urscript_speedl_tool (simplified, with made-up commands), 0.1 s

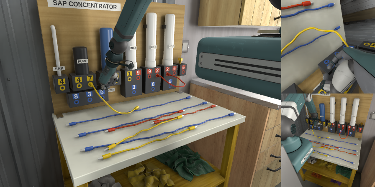R -146 263 906, 13 69 72, -77 52 -36, 7, tips 17 31 107, 18 63 108, 7 44 72. Camera 404, 0 32 95, 100 -1 0

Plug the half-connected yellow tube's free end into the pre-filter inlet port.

speedl(in_tool([0.064, -0.046, 0.072, 0.03, 0.29, 0.62]), a=5)
rq_move(232)
set_thumb([0.000, 0.000, 0.000])
set_index([0.000, 0.000, 0.000])
set_middle([0.000, 0.000, 0.000])
